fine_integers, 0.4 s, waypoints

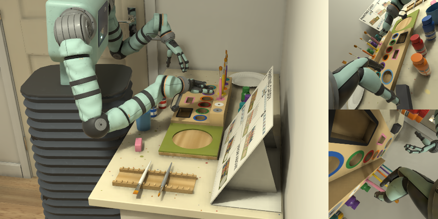R 488 -52 119, 97 6 -25, -7 100 -4, 8, tips 13 25 105, 13 54 105, 6 36 58. L 351 187 120, 0 0 -100, -77 63 0, 80, tips 12 7 104, 18 -85 105, 3 -85 105. Base. Camera 425 -1572 780, -7 90 -44, 100 6 -3
48783,-5157,11860,-929,18263,150,805,1276,2454,10457,1281,5430,10541,552,3607,5841,35088,18666,11995,13426,-28376,18,7966,1242,696,10432,1753,-8536,10549,310,-8522,10542,0,0,0

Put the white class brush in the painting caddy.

44235,-13461,11095,3519,20243,668,959,1241,2337,10457,1249,5546,10537,557,3668,6193,35072,18652,12000,13434,-28385,-3,7920,1247,694,10443,1746,-8534,10562,314,-8541,10541,13,13,-3
